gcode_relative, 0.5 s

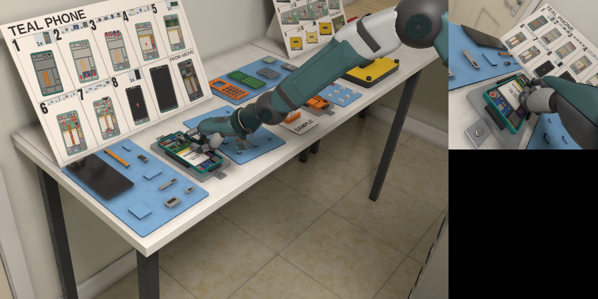R 88 -708 807, 1 -19 -98, 0 -98 19, 0, tips 33 78 95, 29 117 118, 6 41 64. Base. Camera 920 -237 1507, -73 -37 -58, -49 87 7

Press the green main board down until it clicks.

G91 G1 X0.3 Y-4.7 Z30.8
M100 (index) -0.7 -7.8 2.3
